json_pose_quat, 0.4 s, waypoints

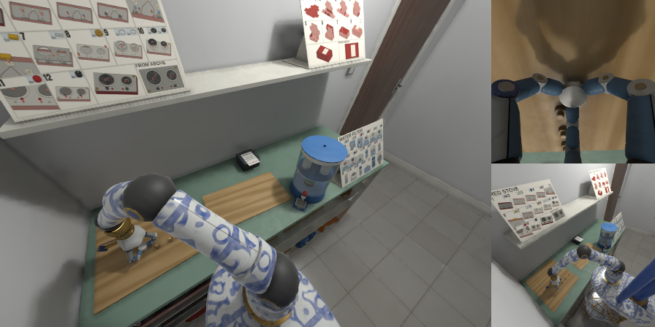R 453 356 883, 1 0 -100, 87 -50 1, 29, tips 0 -22 132, 20 10 132, -20 10 132. Base. Camera 12 110 1622, 63 -36 -69, -50 -87 0
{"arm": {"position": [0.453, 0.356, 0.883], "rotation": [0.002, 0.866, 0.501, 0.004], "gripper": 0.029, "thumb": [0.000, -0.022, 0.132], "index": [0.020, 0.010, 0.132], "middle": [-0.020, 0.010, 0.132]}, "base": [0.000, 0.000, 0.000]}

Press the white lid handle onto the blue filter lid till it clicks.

{"arm": {"position": [0.454, 0.352, 0.897], "gripper": 0.014, "thumb": [0.000, -0.016, 0.128], "index": [0.010, 0.006, 0.127], "middle": [-0.009, 0.006, 0.126]}}
